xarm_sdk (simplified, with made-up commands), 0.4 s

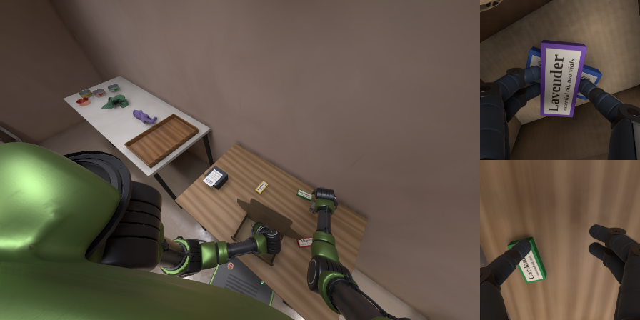R 603 -246 83, -3 -6 -100, -98 22 2, 68, tips 0 -43 145, 12 42 147, -12 42 147. L 315 9 43, 0 0 -100, 64 77 -1, 41, tips 0 29 145, 12 -29 146, -12 -29 146. Base. Camera 102 28 1007, 55 23 -80, 39 -92 0
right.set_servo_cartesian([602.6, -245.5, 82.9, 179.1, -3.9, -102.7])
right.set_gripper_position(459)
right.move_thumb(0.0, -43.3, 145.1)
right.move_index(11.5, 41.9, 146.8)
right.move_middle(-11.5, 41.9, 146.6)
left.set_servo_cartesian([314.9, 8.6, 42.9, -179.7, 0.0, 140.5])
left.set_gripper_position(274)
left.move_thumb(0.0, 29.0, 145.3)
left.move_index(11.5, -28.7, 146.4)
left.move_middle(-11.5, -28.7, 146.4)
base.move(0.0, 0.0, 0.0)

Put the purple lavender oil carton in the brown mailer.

right.set_servo_cartesian([621.3, -241.6, 79.5, 180.0, -2.9, -100.8])
right.set_gripper_position(461)
right.move_thumb(0.0, -43.5, 145.1)
right.move_index(11.5, 42.3, 146.8)
right.move_middle(-11.5, 42.3, 146.7)
left.set_servo_cartesian([314.7, 8.9, 40.6, -179.6, 0.1, 140.6])
left.set_gripper_position(334)
left.move_thumb(0.0, 34.4, 145.4)
left.move_index(11.5, -34.0, 146.6)
left.move_middle(-11.5, -33.9, 146.5)
base.move(-0.1, 0.0, 0.0)
